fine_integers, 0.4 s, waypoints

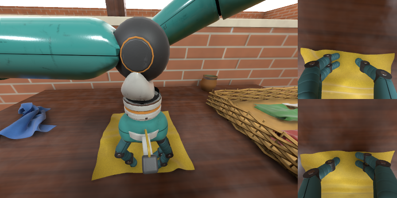R 536 32 17, 0 -1 -100, 11 -99 1, 37, tips 0 -27 145, 12 27 146, -12 27 146. L 337 9 17, 0 0 -100, -10 100 0, 37, tips 0 28 145, 12 -26 146, -12 -26 146. Base. Head 0 29. Camera 198 0 261, 88 0 -48, 0 -100 0
53601,3220,1672,31316,1653,47,3669,0,-2692,14501,1151,2704,14623,-1152,2670,14627,33701,912,1695,-1513,31360,-71,3705,0,2792,14530,1151,-2645,14641,-1152,-2602,14647,0,0,0,-6,5004

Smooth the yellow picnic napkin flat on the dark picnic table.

53601,3116,1372,31270,1651,38,3720,0,-2728,14549,1151,2676,14634,-1152,2646,14641,33701,916,1392,-1504,31345,243,3648,0,2715,14570,1151,-2610,14656,-1152,-2623,14648,3,-15,0,-6,4999
